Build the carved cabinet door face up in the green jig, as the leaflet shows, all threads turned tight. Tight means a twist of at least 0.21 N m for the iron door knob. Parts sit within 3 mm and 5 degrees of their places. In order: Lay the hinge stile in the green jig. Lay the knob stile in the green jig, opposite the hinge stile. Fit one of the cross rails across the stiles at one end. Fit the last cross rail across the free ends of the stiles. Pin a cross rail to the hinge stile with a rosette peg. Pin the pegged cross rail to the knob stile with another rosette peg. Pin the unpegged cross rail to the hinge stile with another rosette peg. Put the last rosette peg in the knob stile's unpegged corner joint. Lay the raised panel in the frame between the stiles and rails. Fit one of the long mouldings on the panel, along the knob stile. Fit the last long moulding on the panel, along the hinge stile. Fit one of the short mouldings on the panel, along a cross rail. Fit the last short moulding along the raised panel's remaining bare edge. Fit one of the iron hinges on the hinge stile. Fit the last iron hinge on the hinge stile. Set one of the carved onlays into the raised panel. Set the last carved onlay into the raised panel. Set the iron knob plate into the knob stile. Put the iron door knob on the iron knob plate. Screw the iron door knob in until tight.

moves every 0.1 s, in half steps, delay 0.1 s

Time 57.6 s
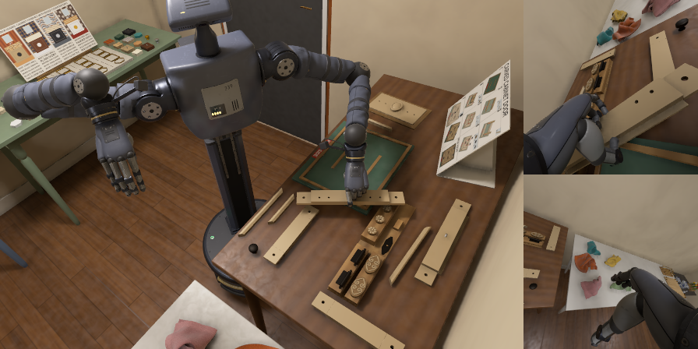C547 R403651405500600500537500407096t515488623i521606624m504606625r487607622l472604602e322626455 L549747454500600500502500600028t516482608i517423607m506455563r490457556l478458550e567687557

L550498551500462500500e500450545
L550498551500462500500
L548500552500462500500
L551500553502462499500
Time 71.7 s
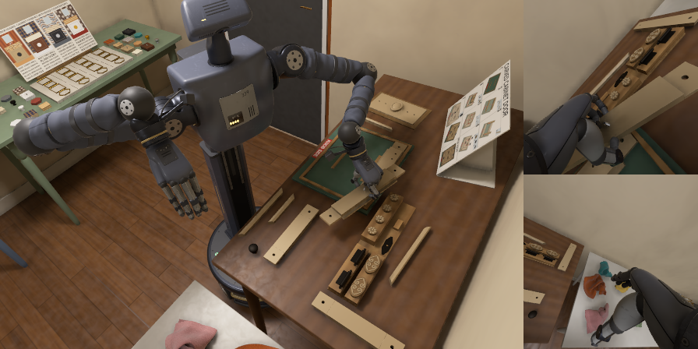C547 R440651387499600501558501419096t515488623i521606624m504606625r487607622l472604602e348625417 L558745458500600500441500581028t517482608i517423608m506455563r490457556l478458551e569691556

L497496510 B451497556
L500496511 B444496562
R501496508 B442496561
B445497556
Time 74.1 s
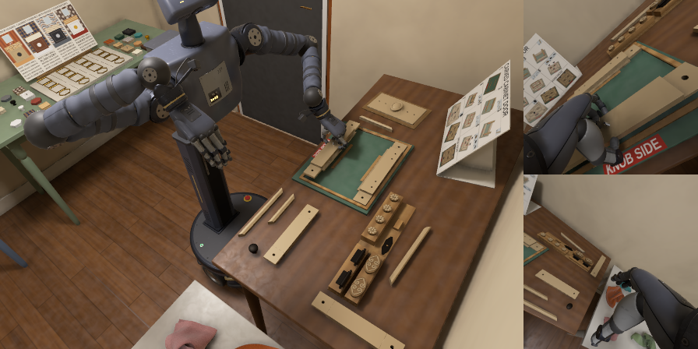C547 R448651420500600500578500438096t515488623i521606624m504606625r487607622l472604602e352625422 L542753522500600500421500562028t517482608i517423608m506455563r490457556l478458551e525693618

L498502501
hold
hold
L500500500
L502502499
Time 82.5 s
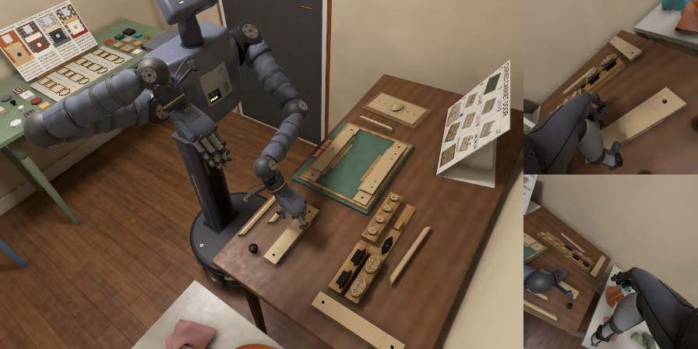C547 R448651419500600500578500438096t515488623i521606624m504606625r487607622l472604602e352625422 L495749427500600501421499562036t515488612i515418614m506457574r490460566l478461559e506701518

L500506500
hold
hold
L500510500
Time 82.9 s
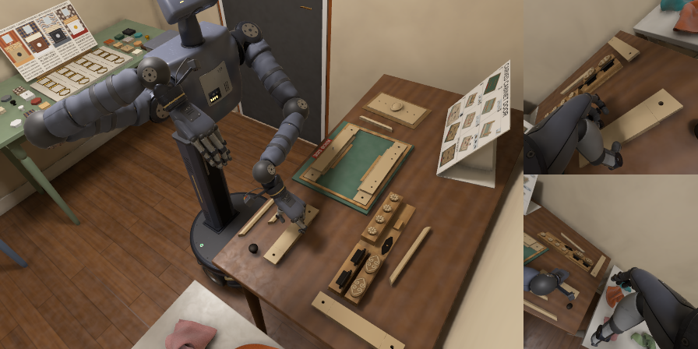C547 R448651420500600500578500438096t515488623i521606624m504606625r487607622l472604602e352625422 L495751427499600500421499562036t515488612i515418614m506457574r490460566l478461559e506700518

L501522502e502498499
L503536501e501496497
L504544500499500498500e497502499
L500540500
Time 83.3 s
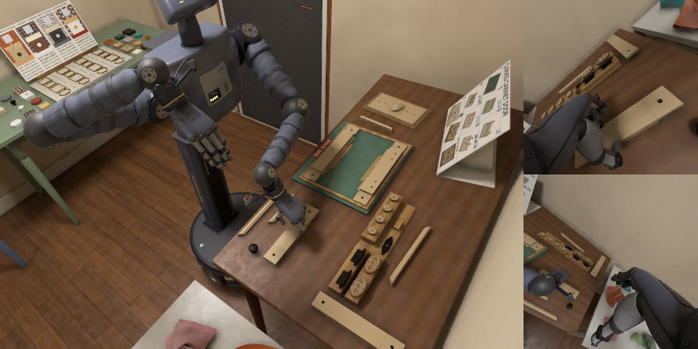C547 R448650420500600500578500438096t515488623i521606624m504606625r487607622l472604602e352625422 L495756427499600500421499562036t515488612i515418614m506457574r490460566l478461559e506701517

L500530500t501496495i501504494
L500518500t501495494i501505494
L499510503i501504495
L501504502t499502501i500504499
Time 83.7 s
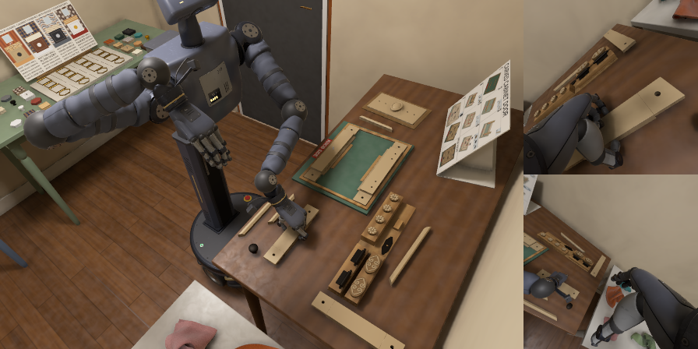C547 R448651420500600500578500438096t515488623i521606624m504606625r487607622l472604602e352626422 L495762427500600500422500562030t516484608i516422608m506457574r490460566l478461559e505702518

L500504500t500497500i500503500
L500504500t501491499i501509498m500500498r500499498l501500498
Lt502483496i502513496m500500497r500500497
Lt502483496i502514496m500500497r500500497l501500497
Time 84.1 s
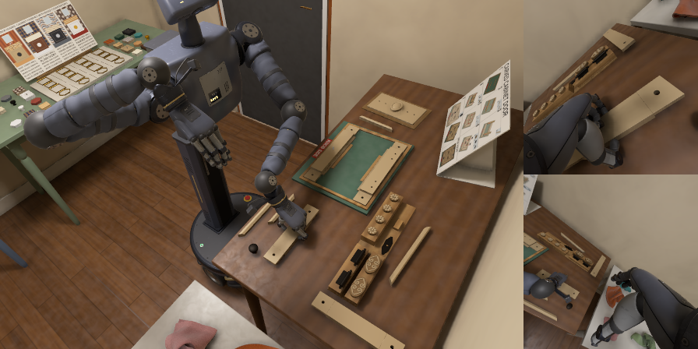C547 R448651420500600500578500438096t515488623i521606624m504606625r487607622l472604602e352626422 L495763427500600500422500562028t516484608i516424608m506457573r490460565l479461558e504702518

Lt501483495i502515495m500500497r500500497
Lt502482494i503516494m500500497r500500497l501500498
Lm500500497r500500497l500500498
Lm500500497r500500497l500500498
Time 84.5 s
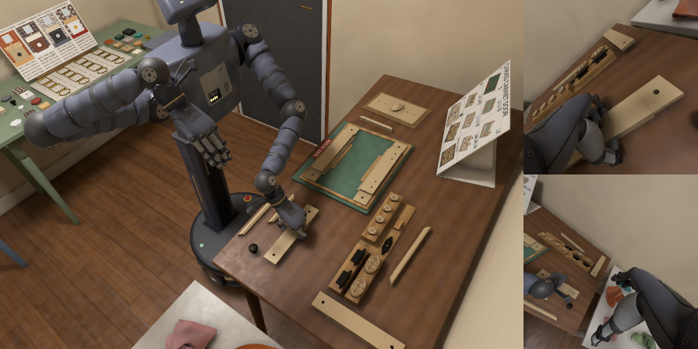C547 R448651420500600500578500438096t515488623i521606624m504606625r487607622l472604602e352626422 L495763427500600500422500562027t516482607i517423607m506457569r490460561l479461556e504702518

L500494500
L500484500i502517494m500500497r500499497l500499498
L503468501500502500500
L504456505500504500500
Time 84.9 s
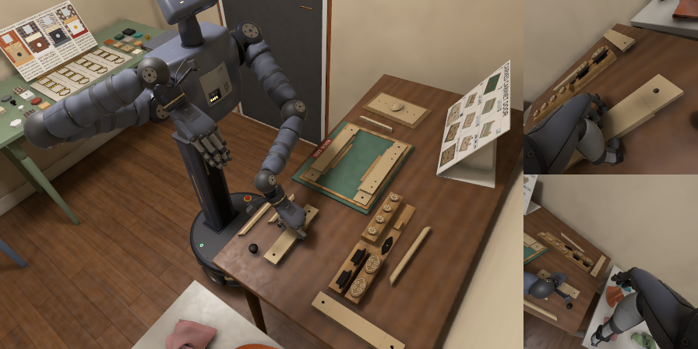C547 R448651420500600500578500438096t515488623i521606624m504606625r487607622l472604602e352626422 L495761427500600500422500562027t517482608i517423608m506457565r490460558l479460553e506702518

L515442516500514500500m500499498r499499499l500499498
L524436527500526500500e568464531
L534450536500534500500e578462545
L538472541500538500500t500483494m500499499r500498499e569474556
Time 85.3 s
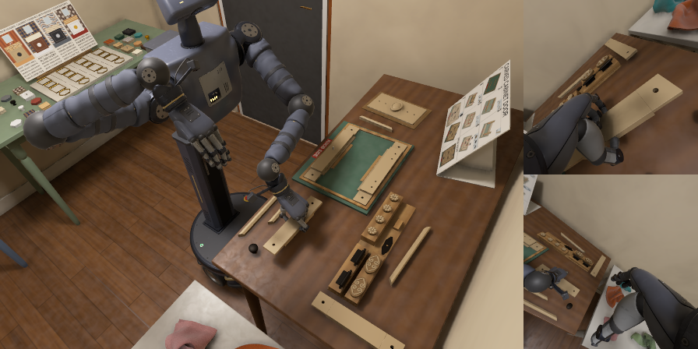C547 R448651420500600500578500438096t515488623i521606624m504606625r487607622l472604602e352625422 L499749431501600500431501572027t517482608i517423608m506456563r490459557l478459551e518696524

L538490543500538500500e559488563
L536496542501538502500e553488563
L536498542501538502500e548486561
L538498541500538500500e545480560
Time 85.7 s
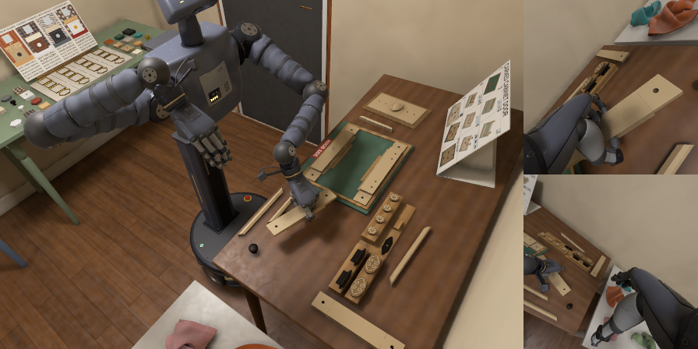C547 R448651420500600500578500438096t515488623i521606624m504606625r487607622l472604602e352626422 L507747440500600500453500588027t517482608i517423608m506455562r490457556l478459551e529693537

L538500541500538500500
L538500541500538500500
L538498541500538500500
L535498540501538502500
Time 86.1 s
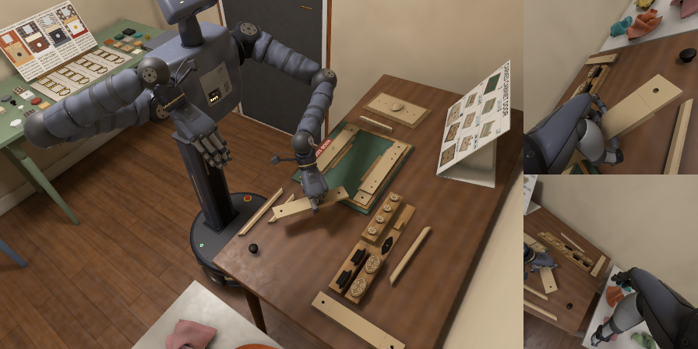C547 R448651420500600500578500438096t515488623i521606624m504606625r487607622l472604602e352626422 L515747448501600500480501598027t517482608i517423608m506455562r490457556l478459551e537688550

L532498539501534502500
L531498535500532500500
L528500532500530500500
L529500530502528499500
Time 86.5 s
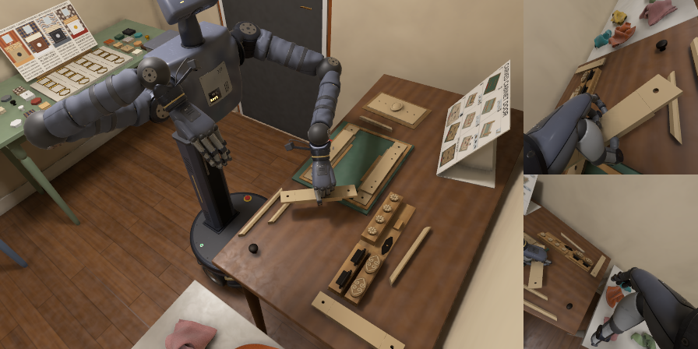C547 R448651420500600500578500438096t515488623i521606624m504606625r487607622l472604602e352626422 L521747456500600500505500600027t517482608i517423608m506455562r490457556l478459551e541684558

L526500528502526499500
L524498527500526500500
L526498528500526500500
L526498528501526502500e505490519
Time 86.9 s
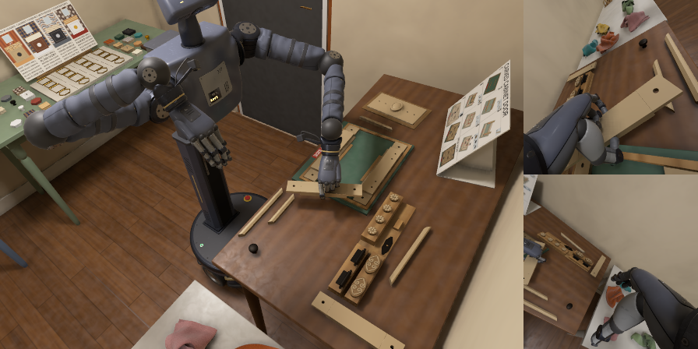C547 R448651420500600500578500438096t515488623i521606624m504606625r487607622l472604602e352626422 L527747462501600500524500597027t517482608i517423608m506455562r490457556l478459551e543682563

L526500528501526502500
L524500529500528500500
L525502531500528500500
L526506528500528500500
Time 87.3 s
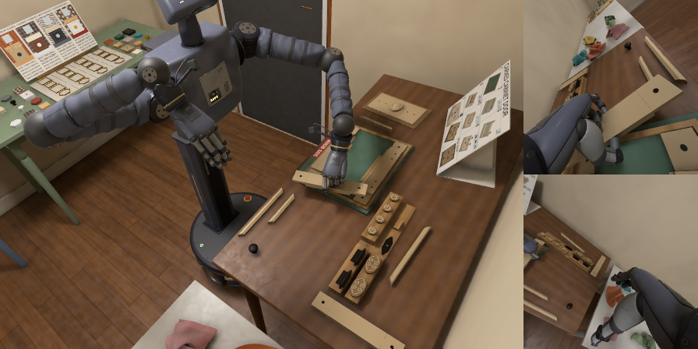C547 R448651420500600500578500438096t515488623i521606624m504606625r487607622l472604602e352625422 L532747468500600500543500590027t517482608i517423608m506455562r490457556l478459551e543681566

L527516530500528500500
L524522529500526500500
L519526521500520500500
L511526511500512500500
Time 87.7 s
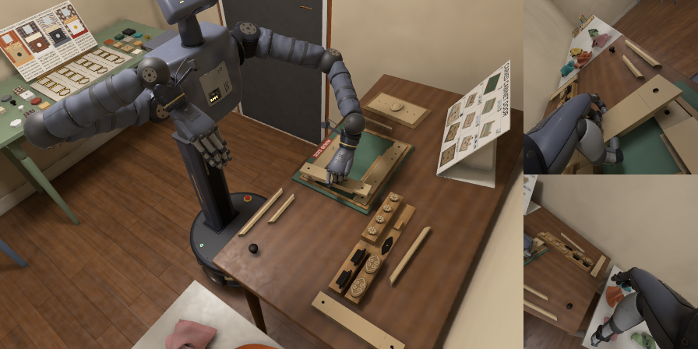C547 R448651420500600500578500438096t515488623i521606624m504606625r487607622l472604602e352625422 L538750474500600499559500581027t517482608i517423608m506455562r490457556l478459551e542685567

L504518505
hold
hold
Lt499484494
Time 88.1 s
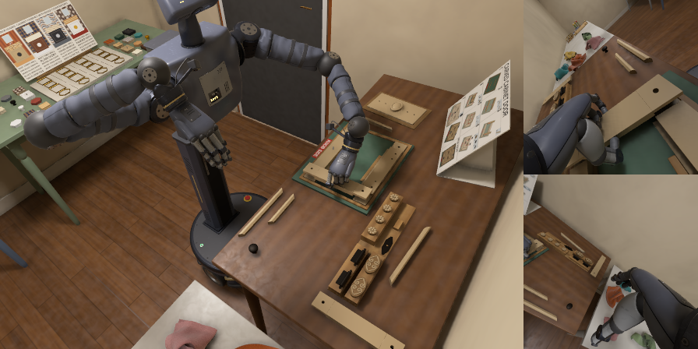C547 R448651420500600500578500438096t515488623i521606624m504606625r487607622l472604602e352625422 L539754475500600500562500578027t517482608i517423608m506455562r490457556l478459551e542686567

hold
L499502498
L499504498501500497500
L501506497
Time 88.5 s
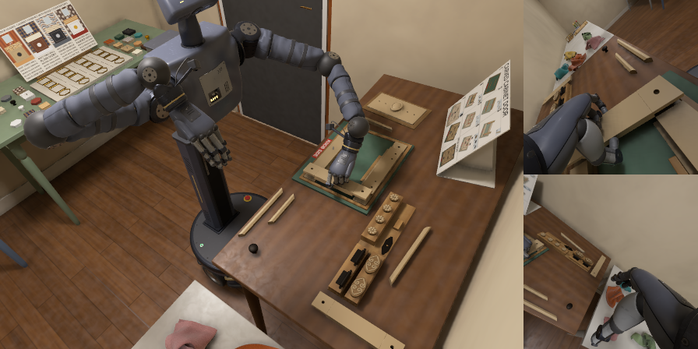C547 R448651420500600500578500438096t515488623i521606624m504606625r487607622l472604602e352625422 L539754475500600500562500578027t516482608i517423608m506455562r490457556l478459551e542686567

L501504497500502500500
L499508498500502500500
L500508500
L500508500
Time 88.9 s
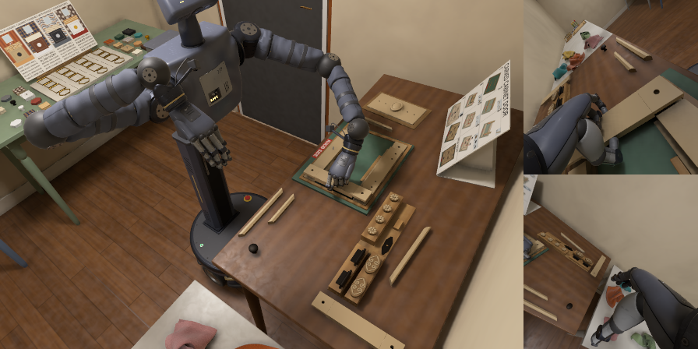C547 R448651420500600500578500438096t515488623i521606624m504606625r487607622l472604602e352625422 L539756475501600500563499578027t516482608i517423608m506455562r490457556l478459551e541687566

L501508502
L501506502
L503504503
L503504501
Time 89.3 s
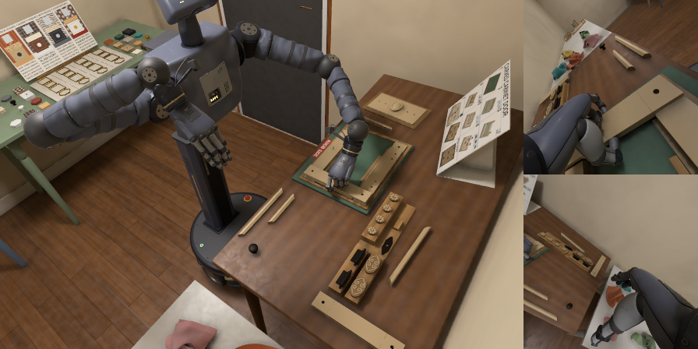C547 R448651420500600500578500438096t515488623i521606624m504606625r487607622l472604602e352625422 L539757475501600500563499578027t516482608i517423608m506455562r490457556l478459551e541688566

L500508500
L500512500e499500498
L500514500e499500496
L500498500e500502500
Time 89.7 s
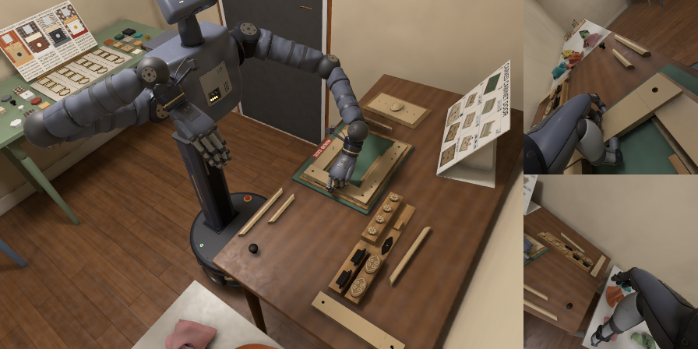C547 R448650420500600500578500438096t515488623i521606624m504606625r487607622l472604602e352625422 L539758475501600500563499578027t516481607i517423608m506455562r490457556l478459551e541687565

hold
hold
hold
hold
hold
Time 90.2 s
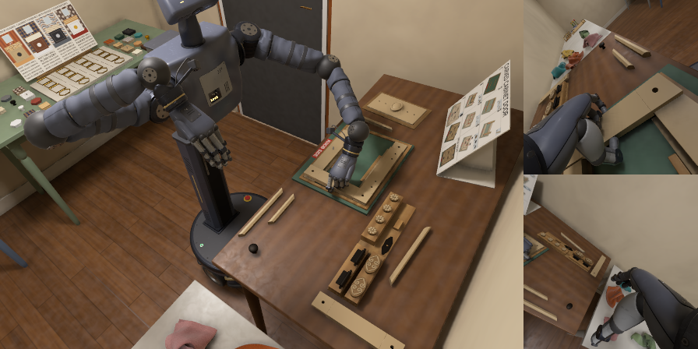C547 R448651420500600500578500438096t515488623i521606624m504606625r487607622l472604602e352626422 L539758475501600500563499578027t516481607i517423608m506455562r490457556l478459551e541688565

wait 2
L501500497
L502500499497498497500
L500502500494498496500
L501504502494498496500
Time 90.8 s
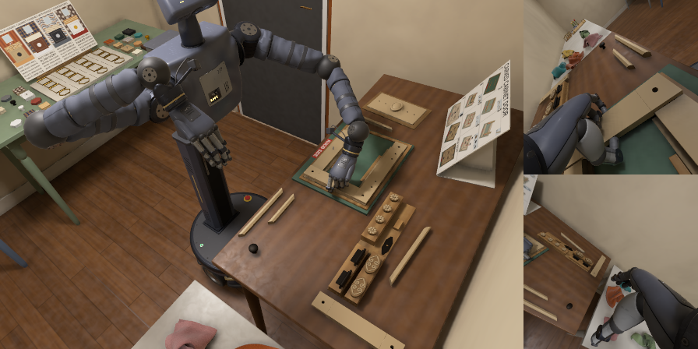C547 R448651420500600500578500438096t515488623i521606624m504606625r487607622l472604602e352625422 L539758475502600499562500578027t516481607i517423608m506455562r490457556l478459551e541688566

L500504500
L499504503
L498506501
L498504501
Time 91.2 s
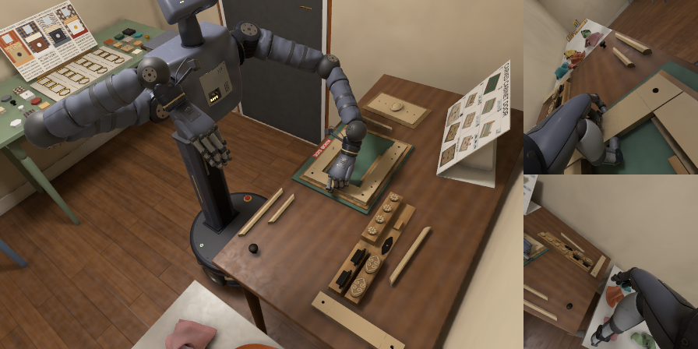C547 R448651420500600500578500438096t515488623i521606624m504606625r487607622l472604602e352625422 L539759475503600497561500579027t516481607i517423608m506455562r490457556l478459551e541689567

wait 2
Lt500487496i502514496
Lt500495499i501506499
L500496500t500501500i500499500
L500492500t499502500i499498501
L501478502t499502502i499497503
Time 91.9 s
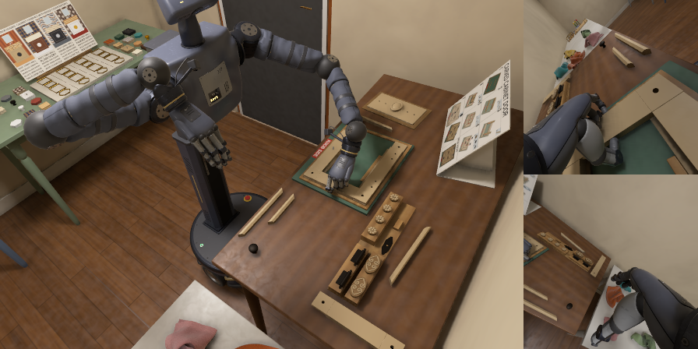C547 R448651420500600500578500438096t515488623i521606624m504606625r487607622l472604602e352626422 L539759475503600497561500579030t516483608i516421608m506455562r490457556l478459551e541689568

L505466502500498500500t499500500i500501500
L528460511500490500500t500503504i500497506m500500501
L553462520501480502500t500504504i499497504m500501505r500500503l501502503
L576474528499472503500m500501506r500501504l500502505
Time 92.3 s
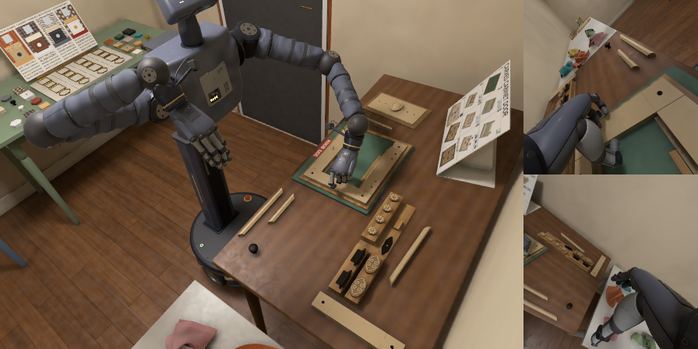C547 R448651420500600500578500438096t515488623i521606624m504606625r487607622l472604602e352626422 L545751477503600497555501583035t515486611i516418614m506455564r490457557l478459551e542685571

L587486530498466501500i499500500m500500506r500502507l500501504e506482532
L590492533498464501500t500501500m500500506r500501504l500500502
L592492532501464502500m500500505r500500503l501500502
L592494532501464502500m500501504r500500502
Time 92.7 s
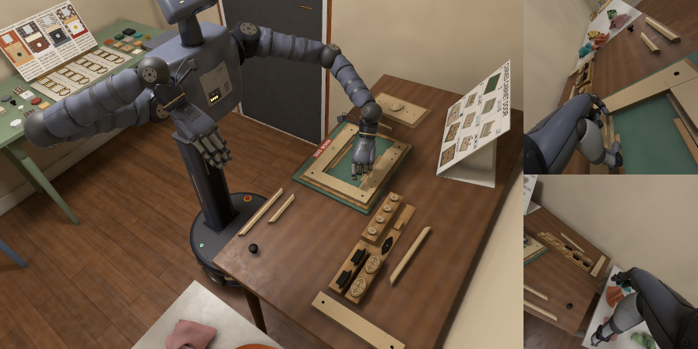C547 R448651420500600500578500438096t515488623i521606624m504606625r487607622l472604602e352625422 L564749484503600497533502595037t515489612i515418614m506456572r490458563l478461556e543682577

L590492531501466502500r500500502l500500502
L590492533501466502500l500500502
L590492533501464502500r500501501e504486500
L587492530501466502500r500501501l500500502
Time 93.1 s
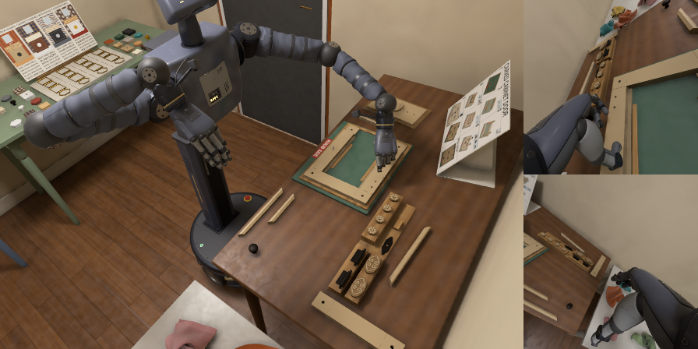C547 R448651420500600500578500438096t515488623i521606624m504606625r487607622l472604602e352625422 L583748491501600498507502600036t515489612i515418614m506457574r490459565l478461558e544681578

L579492525503470501500
L557496519503478501500r500501501
L539496512502484499500
L520498507l501500500
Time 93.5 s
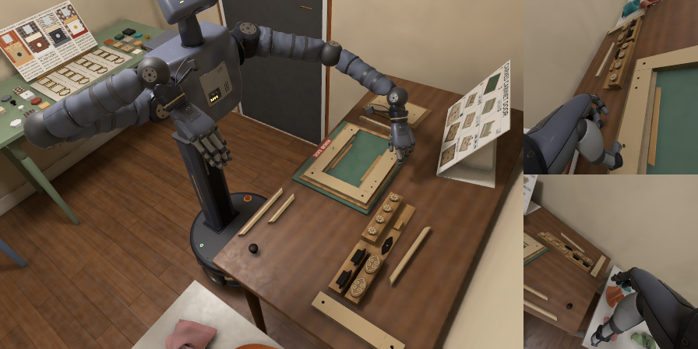C547 R448651420500600500578500438096t515488623i521606624m504606625r487607622l472604602e352625422 L596746495500600500490500599036t515489612i515418614m506457574r490460566l478461560e544680575

hold
hold
hold
B501500497
B504500490
